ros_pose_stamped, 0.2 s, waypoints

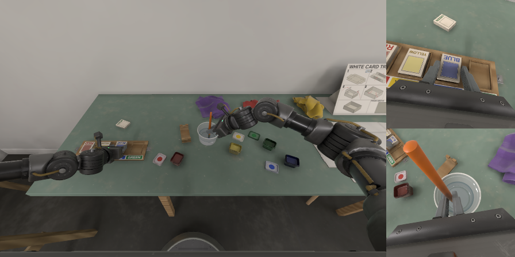R 608 -83 93, 34 58 -74, 87 -50 1, 10. L 549 373 34, 76 4 -65, 1 -100 -6, 51. Base. Head 0 48. Camera 127 0 641, 67 0 -74, 0 -100 0
right_pose: {position: {x: 0.6078, y: -0.0828, z: 0.0930}, orientation: {x: -0.808, y: -0.468, z: -0.312, w: 0.177}}
right_gripper: {position: 0.0103}
left_pose: {position: {x: 0.5493, y: 0.3730, z: 0.0341}, orientation: {x: -0.908, y: 0.009, z: -0.418, w: 0.027}}
left_gripper: {position: 0.0510}
base: {forward: 0.0000, left: 0.0000, turn_left: 0.000}
head: {pan: 0.000, tilt: 0.839}

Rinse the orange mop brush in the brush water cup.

right_pose: {position: {x: 0.6418, y: -0.0679, z: 0.0920}, orientation: {x: -0.805, y: -0.473, z: -0.309, w: 0.181}}
right_gripper: {position: 0.0002}
left_pose: {position: {x: 0.5485, y: 0.3723, z: 0.0300}, orientation: {x: -0.902, y: 0.000, z: -0.431, w: 0.007}}
left_gripper: {position: 0.0415}
